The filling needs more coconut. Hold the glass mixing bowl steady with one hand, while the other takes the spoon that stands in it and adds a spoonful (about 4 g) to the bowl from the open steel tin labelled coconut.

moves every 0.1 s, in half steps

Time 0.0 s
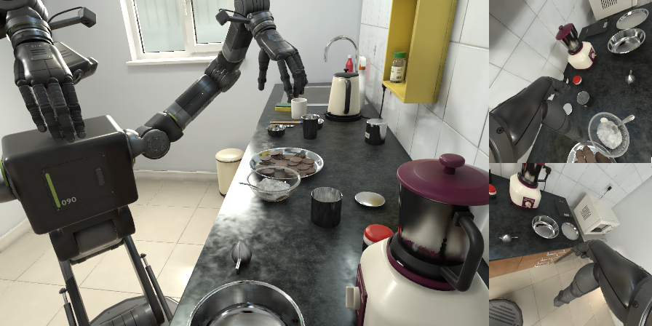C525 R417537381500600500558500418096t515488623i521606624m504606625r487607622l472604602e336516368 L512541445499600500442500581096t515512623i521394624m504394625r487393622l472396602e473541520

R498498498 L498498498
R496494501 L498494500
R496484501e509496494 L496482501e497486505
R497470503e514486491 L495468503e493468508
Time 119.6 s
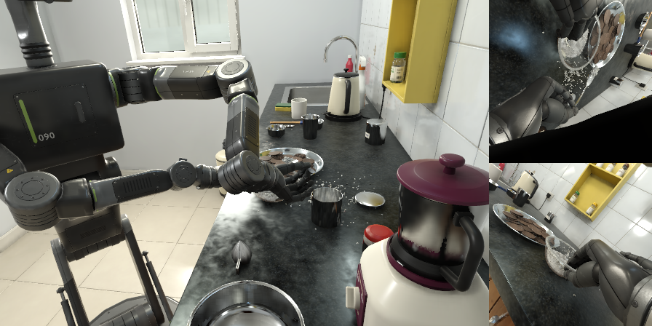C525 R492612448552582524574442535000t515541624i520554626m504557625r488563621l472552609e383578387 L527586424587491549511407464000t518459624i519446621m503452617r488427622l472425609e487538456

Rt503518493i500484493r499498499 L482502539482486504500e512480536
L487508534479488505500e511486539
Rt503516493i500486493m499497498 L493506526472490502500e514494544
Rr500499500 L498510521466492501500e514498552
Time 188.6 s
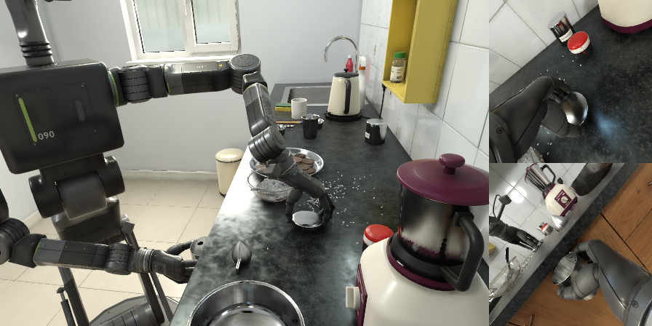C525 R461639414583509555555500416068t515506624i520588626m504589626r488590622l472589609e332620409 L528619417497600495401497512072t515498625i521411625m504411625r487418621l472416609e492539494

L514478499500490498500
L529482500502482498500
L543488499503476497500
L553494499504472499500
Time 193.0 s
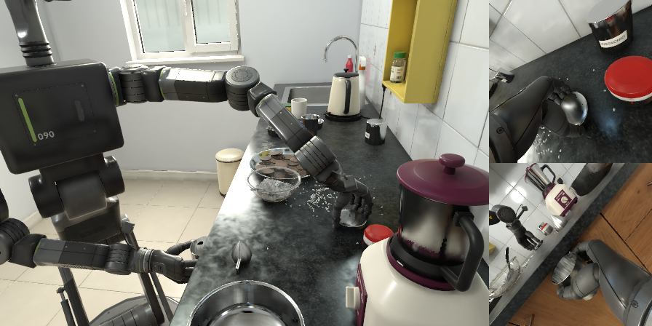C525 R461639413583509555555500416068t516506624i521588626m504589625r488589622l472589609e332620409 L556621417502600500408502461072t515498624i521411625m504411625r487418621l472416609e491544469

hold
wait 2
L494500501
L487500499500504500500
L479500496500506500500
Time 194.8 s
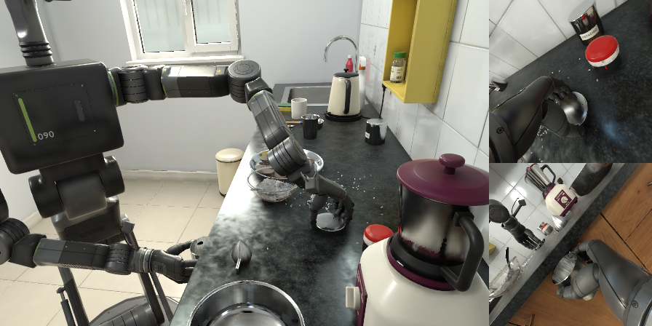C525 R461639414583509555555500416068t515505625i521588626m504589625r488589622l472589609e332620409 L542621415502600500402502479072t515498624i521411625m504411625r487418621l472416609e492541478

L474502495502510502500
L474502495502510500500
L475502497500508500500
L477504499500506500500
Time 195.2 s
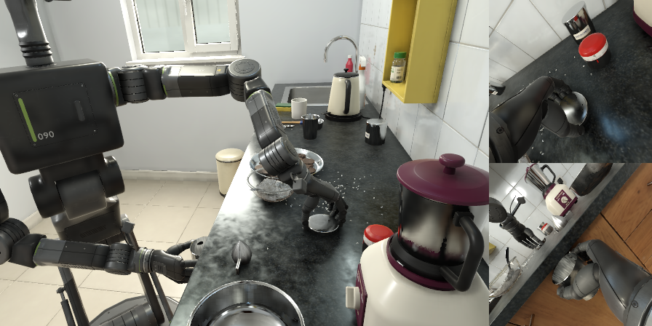C525 R461639414583509555555500416068t515505625i521588626m504589625r488589622l472589609e332620409 L537621414502600500401502486072t515498624i521411625m504411625r487418621l472416609e492541480

L485504499500504500500
hold
hold
hold
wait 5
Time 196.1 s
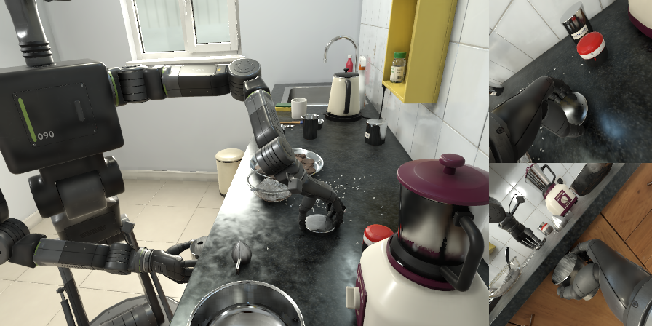C525 R461639414583509555555500416068t515505625i521588626m504589625r488589622l472589609e332620409 L536621413502600500401502487072t515498624i521411625m504411625r487418621l472416609e492541481

hold
hold
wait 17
Rt499522499i500489500m501494500r499496500
hold
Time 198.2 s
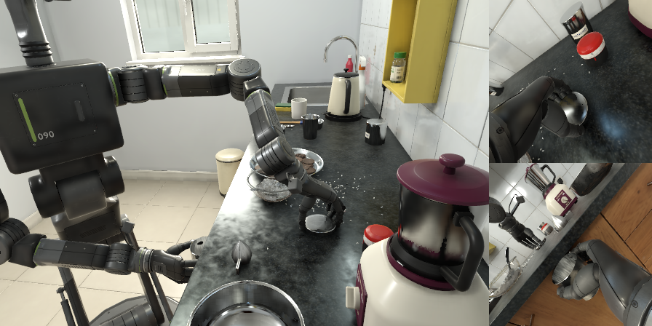C525 R461639414583509555555500416068t515505625i521588626m504589625r488589622l472589609e332620409 L536621413502600500401502487072t515498624i521411625m504411625r487418621l472416609e492541481

hold
hold
hold
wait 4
Rt501522498r501496500 L498498500
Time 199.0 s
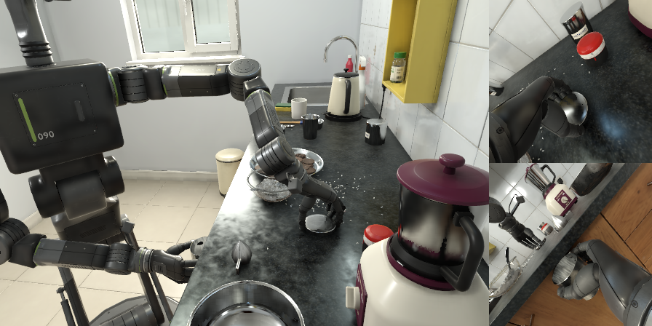C525 R461639414583509555555500416068t514505625i521588626m504589626r487590622l472589609e332620409 L536621413502600500401502487072t515498624i521411625m504411625r487418621l472416609e492541481

L498496502
L500492508500498500500
L506490529500492500500
L516488554500488500500
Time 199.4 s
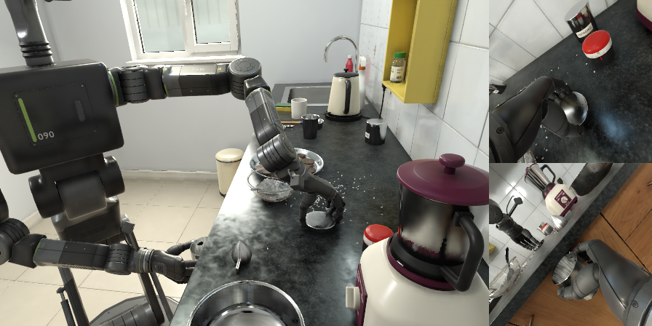C525 R461639413583509555555500416068t514506624i521588626m504589626r488590622l472589609e332620409 L537620418502600500401502484072t515498624i522411625m504411625r487418621l472416609e492540483

L525490576500482500500
L530492590500480500500
L533492593500478500500
Rt502522498 L533492593502478500500
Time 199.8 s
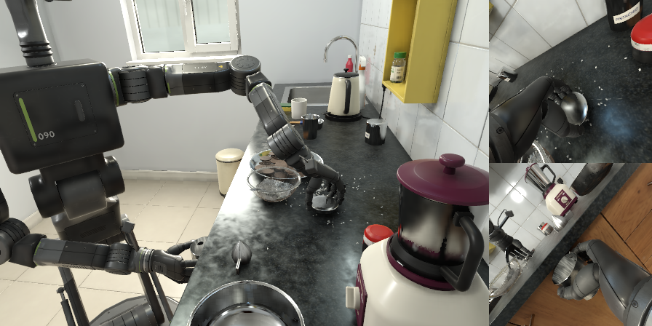C525 R461639414583509555555500416068t515506624i521588626m504589626r488590622l472589609e332620409 L544619436501600500405501470072t515498624i522411625m504411625r487418621l472416609e492540495

L530494592502478500500
L530494592500478500500
L533494593500476498500
L533494593500476498500
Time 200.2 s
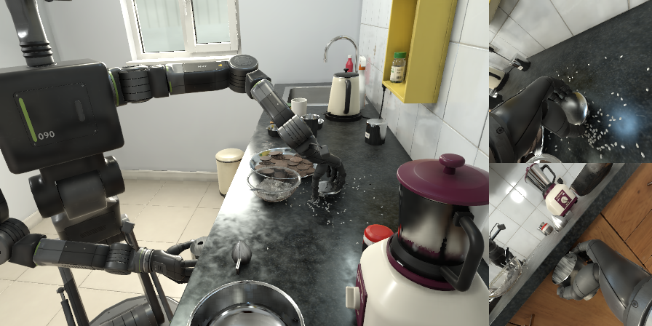C525 R461639414583509555555500416068t515506624i521588626m504589626r488590622l472589609e332620409 L551618456502600501411502454072t515498624i522411625m504411625r487418621l472416609e490540506

L533496593500478500500
L529496586500480500500
L520502563502484500500
L511510541502490500500
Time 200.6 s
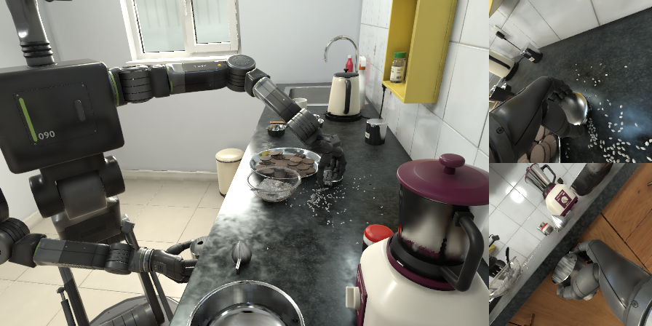C525 R461639414583509555555500416068t515506624i521588626m504589626r488590622l472589609e332620409 L556619472501600501418502443072t515498624i522411625m504411625r487418621l472416609e488541514

L506512517
L501510504
hold
L498500498
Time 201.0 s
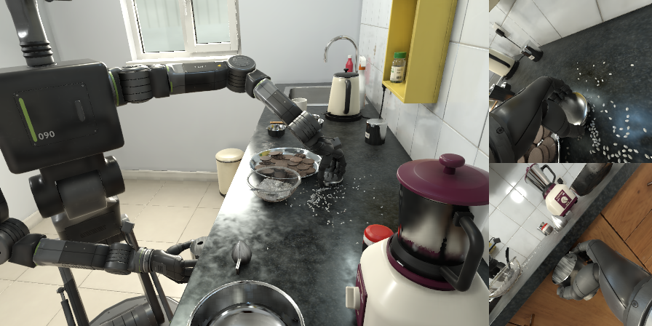C525 R461639414583509555555500416068t515506624i521588626m504589626r488590622l472589609e332620409 L557621473501600501418502442072t515498624i522411625m504411625r487418621l472416609e488541514

L498500498
hold
hold
hold
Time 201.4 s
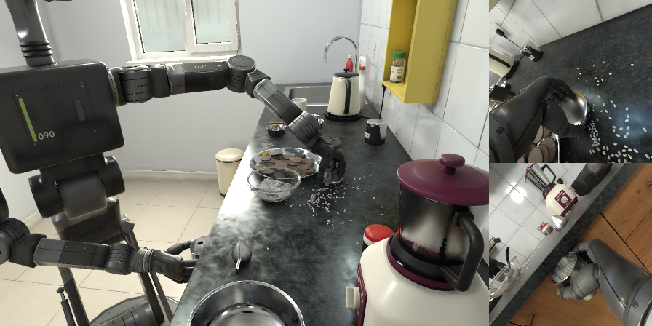C525 R461639414583509555555500416068t515506624i521588626m504589626r488590622l472589609e332620409 L557621473501600501418502442072t515498624i522411625m504411625r487418621l472416609e488541514

hold
hold
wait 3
L497500497
L495500487
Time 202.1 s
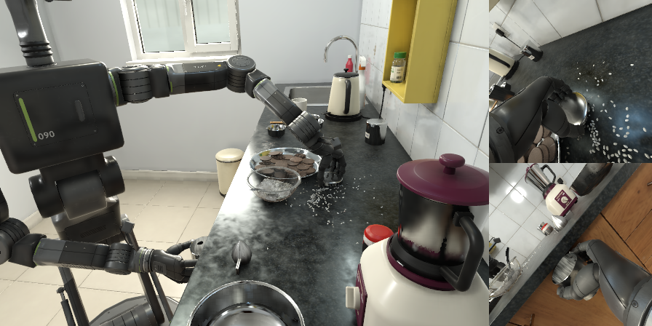C525 R461639414583509555555500416068t515506624i521588626m504589626r488590622l472589609e332620409 L557621473501600501418502442072t515498624i522411625m504411625r487418621l472416609e488542514

L492500475498498500500
L489500468
L489500468
L486500466
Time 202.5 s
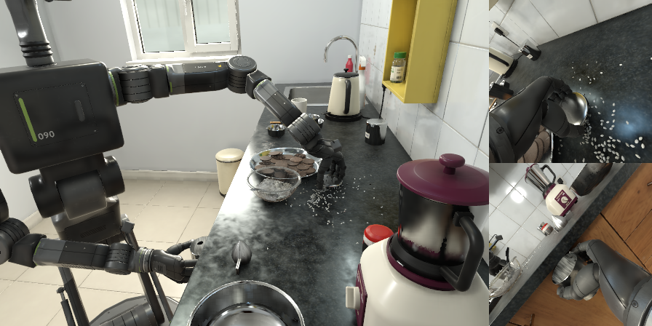C525 R461639414583509555555500416068t515506624i521588626m504589626r488590622l472589609e332620409 L555621468501600500419501442072t515498624i522411625m504411625r487418621l472416609e489542510

L486500466
L486500466
L486500464
L486500464
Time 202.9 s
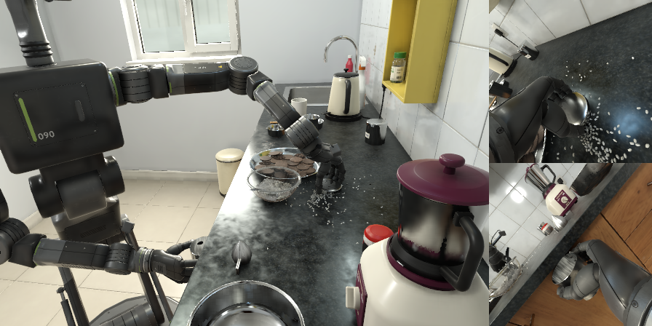C525 R461639414583509555555500416068t515506624i521588626m504589626r488590622l472589609e332620409 L553621461501600500419501442072t515498624i522411625m504411625r487418621l472416609e490542506

L486500464
L486500464
L486500462
L486500462
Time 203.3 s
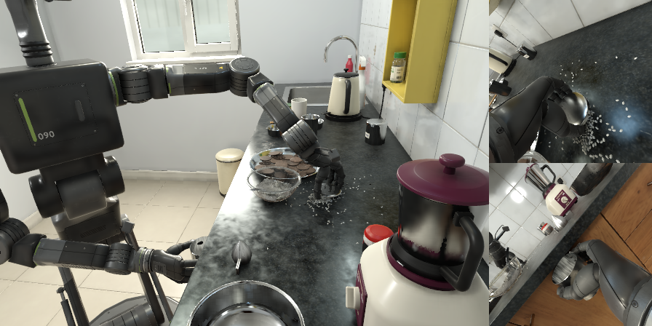C525 R461639414583509555555500416068t515506624i521588626m504589626r488590622l472589609e332620409 L550621453501600500419501442072t515498624i522411625m504411625r487418621l472416609e491542501

L486500462
L486500462500502500500
L485500460
L485500460
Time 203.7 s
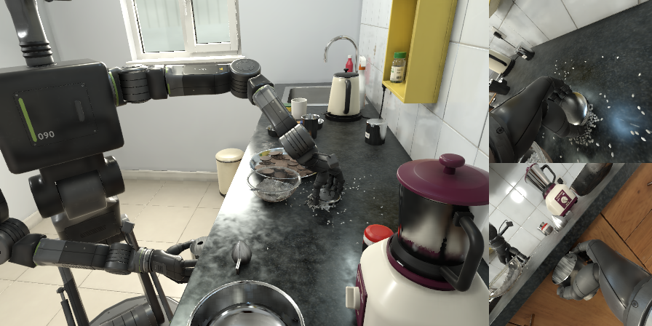C525 R461639414583509555555500416068t515506624i521588626m504589626r488590622l472589609e332620409 L548621447501600501418501442072t515498624i522411625m504411625r487418621l472416609e492542495

L485500458
L483500459500502500500
L482500457
Rt501522499m499493499 L484502456500504500500
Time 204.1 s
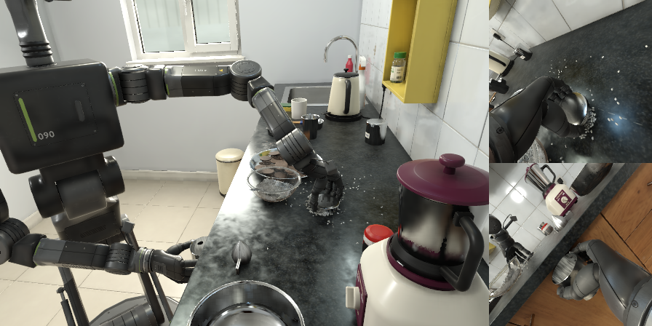C525 R461639414583509555555500416068t515506624i521588626m504589626r488590622l472589609e332620409 L545621439501600501418502443072t515498624i522411625m504411625r487418621l472416609e492543489

L484502456500508500500
L486500454500516500500
L488500454500524500500
L488500454500532500500
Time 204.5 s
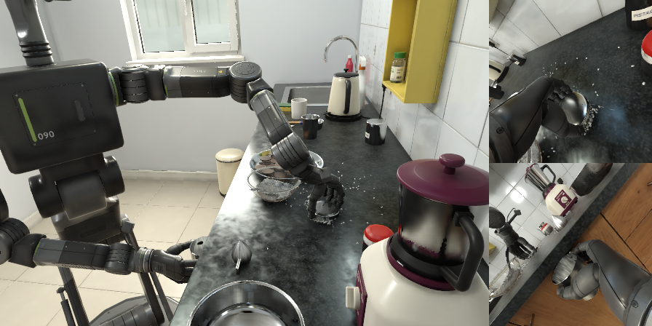C525 R461639414583509555555500416068t516506625i521588626m503589625r488589621l472589609e332620409 L542621429501600501412502452072t514498624i522411625m504411625r487418621l472416609e492543484

L489500459500532500500
L492500475500520500500
hold
hold
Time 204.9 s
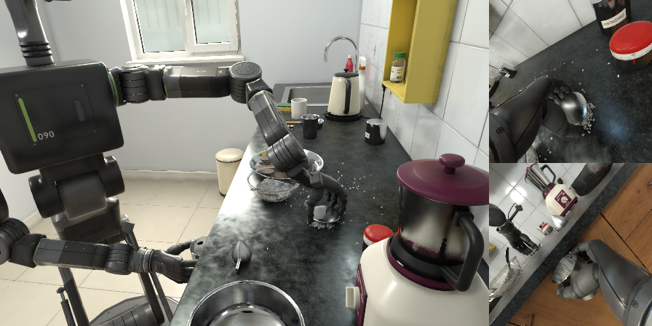C525 R461639414583509555555500416068t516506625i521588626m503589625r488589621l472589609e332620409 L541621423501600501406502465072t514498624i522411625m504411625r487418621l472416609e492543484

hold
hold
hold
hold
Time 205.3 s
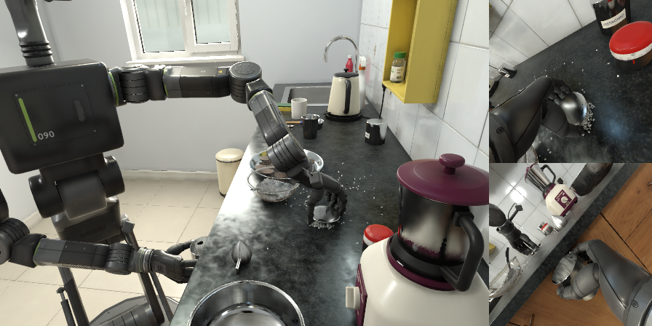C525 R461639414583509555555500416068t516506625i521588626m503589625r488589621l472589609e332620409 L541621423501600501406502465072t514498624i522411625m504411625r487418621l472416609e492543484

hold
hold
Rt500522498m501494499r501496500
hold
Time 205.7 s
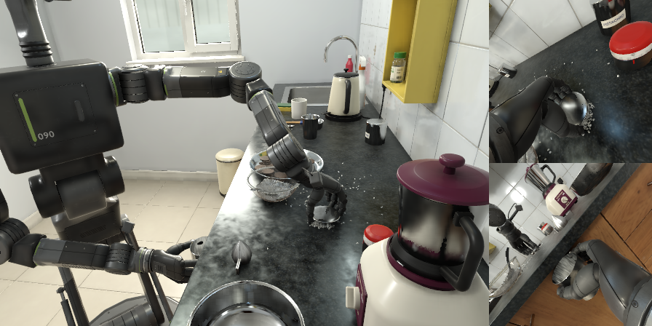C525 R461639414583509555555500416068t515506624i521588626m504589625r488589621l472589609e332620409 L541621423501600501406502465072t514498624i522411625m504411625r487418621l472416609e492543484

hold
hold
hold
hold
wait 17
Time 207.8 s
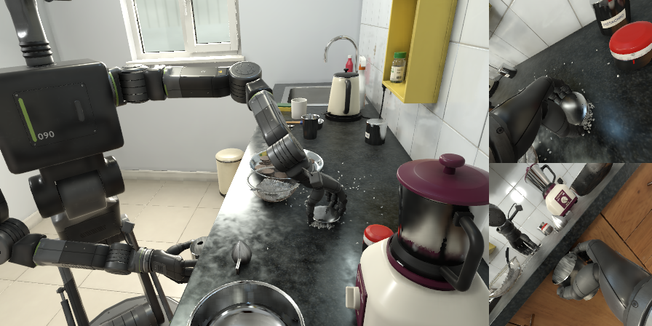C525 R461639414583509555555500416068t515506624i521588626m504589625r488589621l472589609e332620409 L541621423501600501406502465072t514498624i522411625m504411625r487418621l472416609e492543484

hold
hold
hold
hold
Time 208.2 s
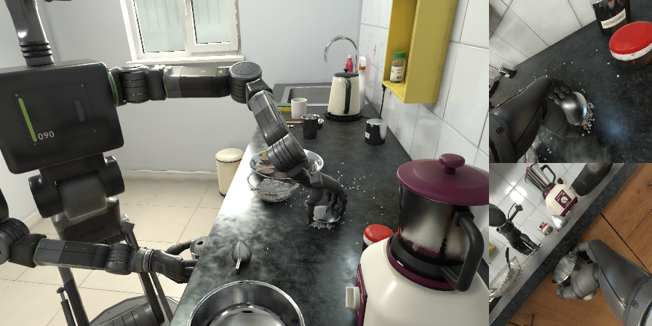C525 R461639414583509555555500416068t515506624i521588626m504589625r488589621l472589609e332620409 L541621423501600501406502465072t514498624i522411625m504411625r487418621l472416609e492543484

hold
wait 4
L497500497500502500500
L495500489498508500500
L491500479498516500500
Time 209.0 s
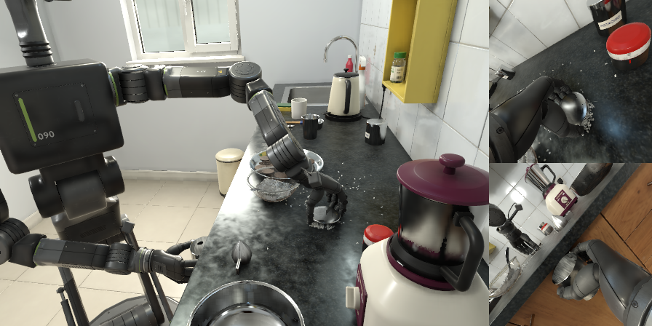C525 R461639414583509555555500416068t515506624i521588626m504589625r488589621l472589609e332620409 L541621422501600500405501469072t514498624i521411625m504411625r487418621l472416609e492543484

L488500472500524500500
L489500470500532500500
L492500471500536500500
L494500475498538500500
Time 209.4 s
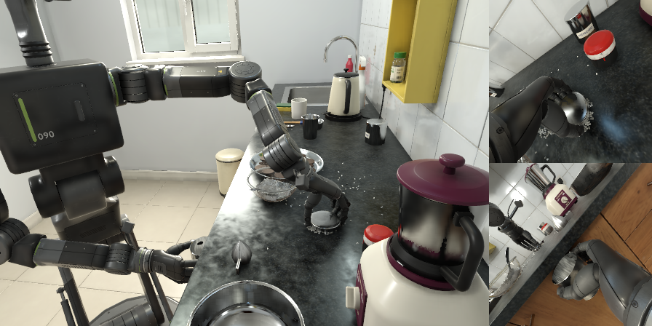C525 R461639414583509555555500416068t515506624i521588626m504589625r488589621l472589609e332620409 L540621416501600500400501491072t514498624i521411625m504411625r487418621l472416609e492543484

L495500477498538500500
L495500477500536500500
L494500475500536500500
L492500475500536500500
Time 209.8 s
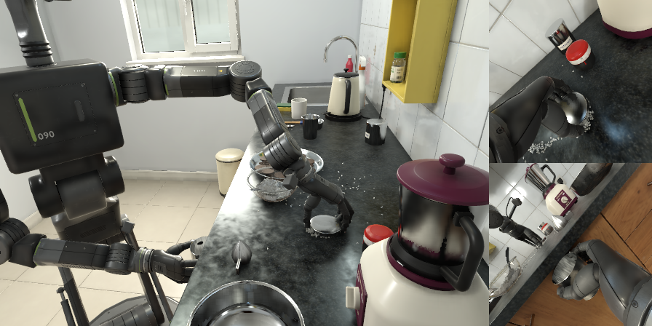C525 R461639414583509555555500416068t515506624i521588626m504589625r488589621l472589609e332620409 L539621412501600499401502517072t514498624i521411625m504411625r487418621l472416609e492543486

L491500477498536500500
L489500478498536500500
L487500476500536500500
L485500477500536500500
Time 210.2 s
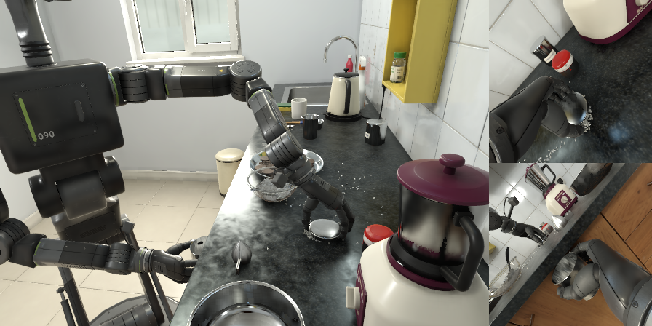C525 R461639414583509555555500416068t515506624i521588626m504589625r488589621l472589609e332620409 L537621407501600499409502541072t514498624i521411625m504411625r487418621l472416609e492543488

L480500476500536500500
L476500477500536500500
L464500477500530500500
L453500480500522500500
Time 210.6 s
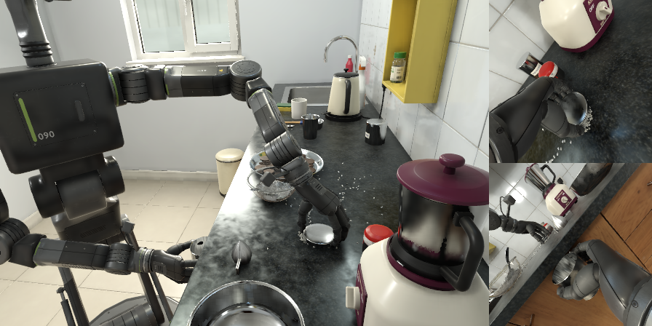C525 R461639414583509555555500416068t515506624i521588626m504589625r488589621l472589609e332620409 L532621402501600499420502560072t514498624i521411625m504411625r487418621l472416609e492543488

L444500488
L442500496500498502500
L442500505500492502500
L442500509500490500500
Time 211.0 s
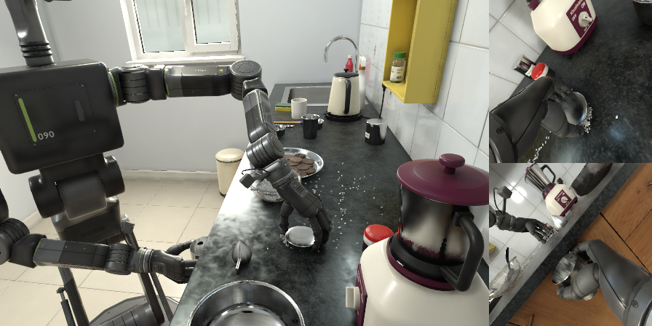C525 R461639413583509555555500416068t515506624i521588626m504589625r488589621l472589609e332620409 L521621402501600499420502560072t514498624i521411625m504411625r487418621l472416609e492543490

L443502512500488500500
L443502510500488500500
L443502510500488502500
L443502510500488502500
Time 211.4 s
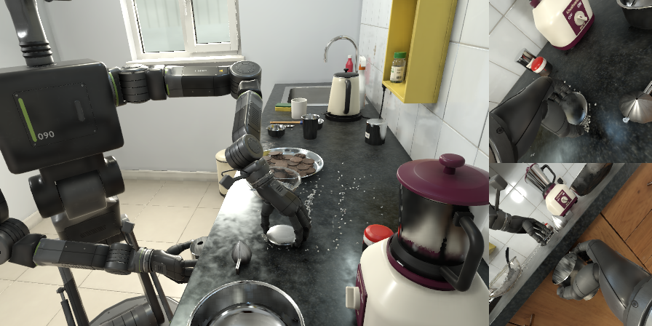C525 R461639414583509555555500416068t515506624i521588626m504589625r488589621l472589609e332620409 L509621404501600498415502553072t514498624i522411625m504411625r487418621l472416609e492544491

L443500510500488500500
L443502510500488500500
L445502510500490500500
L445502510500492500500
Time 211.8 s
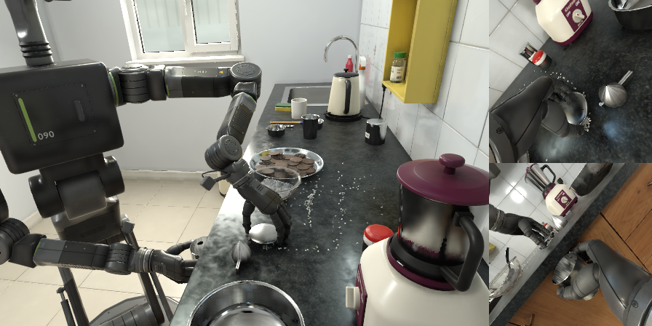C525 R461639414583509555555500416068t515506624i521588626m504589625r488589621l472589609e332620409 L499621406501600498411502546072t514498624i522411625m504411625r487418621l472416609e492545491

L449502509
L453500508502496500500
L455502508502496500500
L456502506500496500500
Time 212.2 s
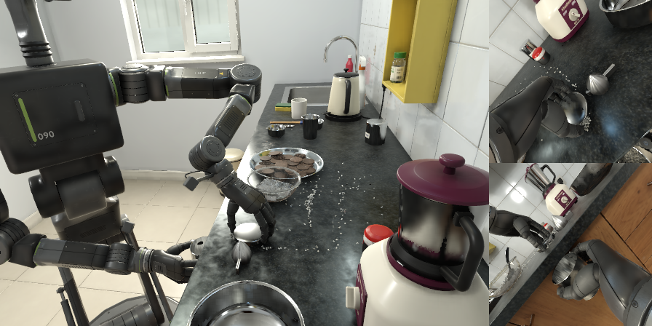C525 R461639414583509555555500416068t515506624i521588626m504589625r488589621l472589609e332620409 L489621408501600499410502544072t514498624i522411625m504411625r487418621l472416609e492546489

L458502505
L461500507500498500500
L462500506
L466500505
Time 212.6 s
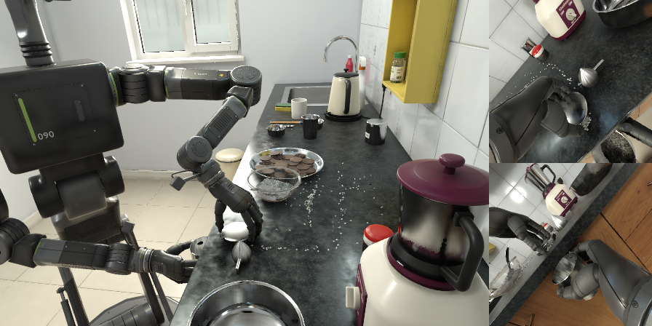C525 R461639414583509555555500416068t515506624i521588626m504589625r488589621l472589609e332620409 L482621409501600498409502542072t514498624i522411625m504411625r487418621l472416609e492547487

L468502505
L468502505
L468500503
L470500503
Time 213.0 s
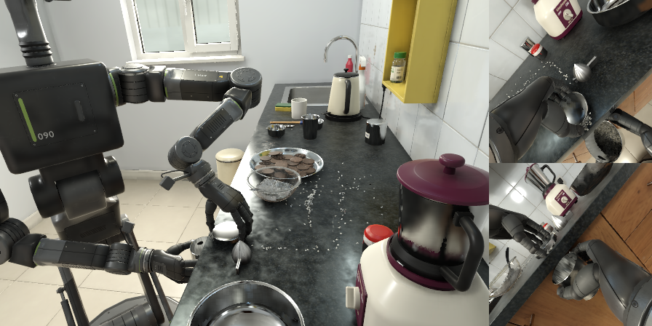C525 R461639414583509555555500416068t515506624i521588626m504589625r488589621l472589609e332620409 L477621410501600499409502542072t514498624i522411625m504411625r487418621l472416609e492548485

L472500504
L474500504
L474500504
L476500503
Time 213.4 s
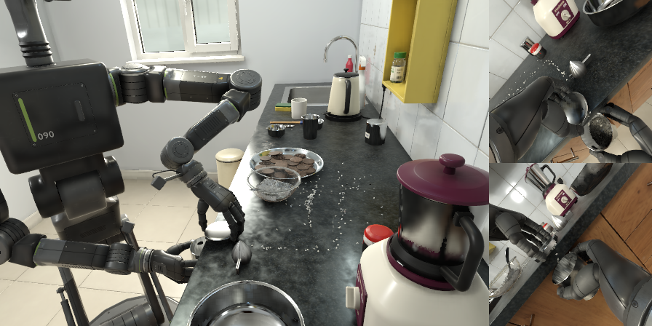C525 R461639414583509555555500416068t515506624i521588626m504589625r488589621l472589609e332620409 L471621411501600499409502542072t514498624i522411625m504411625r487418621l472416609e492549483

L482502502
hold
hold
hold
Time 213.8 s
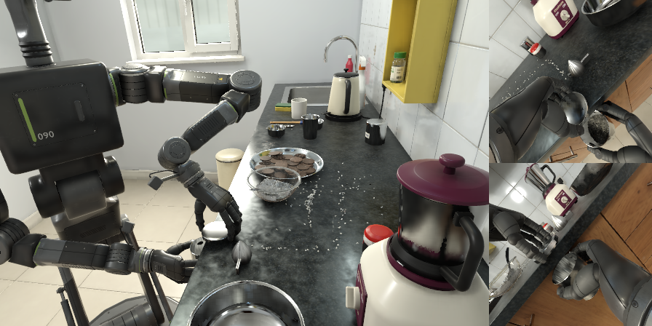C525 R461639414583509555555500416068t515506624i521588626m504589625r488589621l472589609e332620409 L470621411502600498409502542072t514498624i522411625m504411625r487418621l472416609e492549482

hold
hold
hold
hold
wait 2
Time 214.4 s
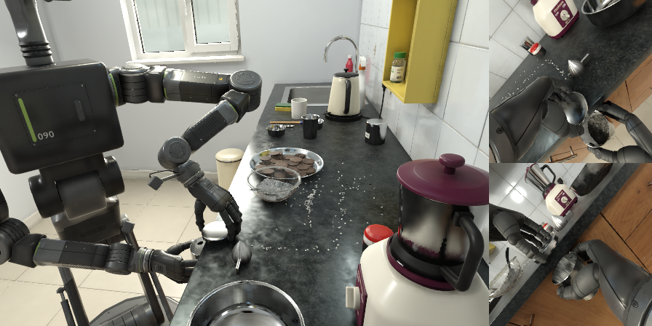C525 R461639414583509555555500416068t515506624i521588626m504589625r488589621l472589609e332620409 L470621411502600499409502542072t514498624i522411625m504411625r487418621l472416609e492549482

hold
hold
L502488502500494500500
L509480504502490502500
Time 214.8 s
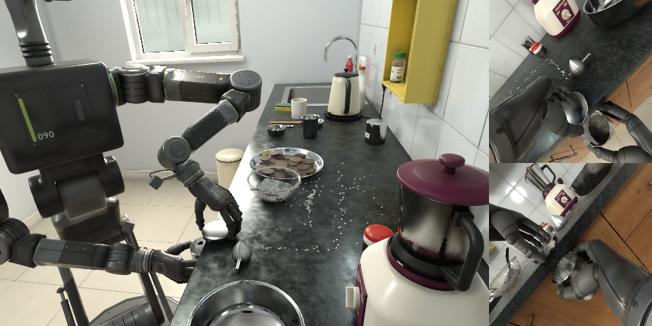C525 R461639414583509555555500416068t515506624i521588626m504589625r488589621l472589609e332620409 L470620411501600499408502540072t514498624i522411625m504411625r487418621l472416609e492549482

L535482501500488502500
L559492499500488500500
L584496498500488500500
L596498499500488500500
